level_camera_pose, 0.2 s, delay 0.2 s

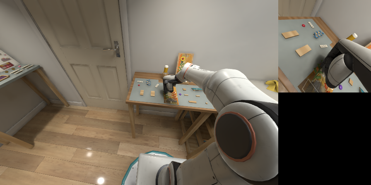R 216 515 551, 1 100 0, -21 0 98, 0, tips 29 63 114, 24 68 177, 8 62 106, -14 57 94, -32 55 85. Base. Camera 536, 0 69 73, 100 0 0
R554629388501600500479500598000t500500500i500500500m500500500r500500500l500500500 B500500500

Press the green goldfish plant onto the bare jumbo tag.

R555629388501600500479500598000i499502501
